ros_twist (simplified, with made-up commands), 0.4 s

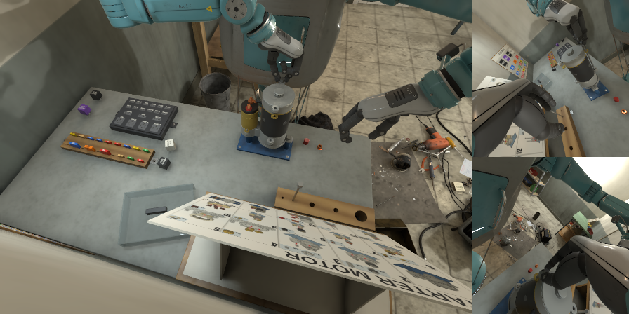R 340 58 253, 0 1 -100, -16 99 1, 0, tips 15 36 124, 16 58 126, 7 44 71. L 495 249 263, 0 0 -100, -24 97 0, 36, tips 15 -21 124, 24 -72 125, 6 -72 125. Base. Camera 847 83 668, -49 -16 -85, -26 97 -4

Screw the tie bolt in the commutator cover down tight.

right_twist: {linear: {x: -0.001, y: 0.000, z: -0.001}, angular: {x: -0.01, y: 0.00, z: -1.69}}
right_gripper: {position: 0.000}
right_thumb: {thumb_x: 0.000, thumb_y: 0.000, thumb_z: 0.000}
right_index: {index_x: 0.000, index_y: 0.000, index_z: 0.000}
right_middle: {middle_x: 0.000, middle_y: 0.000, middle_z: -0.007}
left_twist: {linear: {x: 0.000, y: 0.000, z: 0.000}, angular: {x: 0.00, y: 0.00, z: 0.00}}
left_gripper: {position: 0.036}
left_thumb: {thumb_x: 0.000, thumb_y: 0.000, thumb_z: 0.000}
left_index: {index_x: 0.000, index_y: 0.000, index_z: 0.000}
left_middle: {middle_x: 0.000, middle_y: 0.000, middle_z: 0.000}
cmd_vel: {linear: {x: 0.000, y: 0.000}, angular: {z: 0.000}}
